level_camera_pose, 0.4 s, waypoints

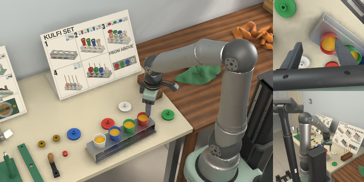R 98 1168 1045, 0 100 0, -27 0 -96, 61. Base. Camera 1299, 3 72 69, 100 -4 0
R524792511500600500473500404061 B500500500

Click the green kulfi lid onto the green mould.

R541804523501600500454500411033
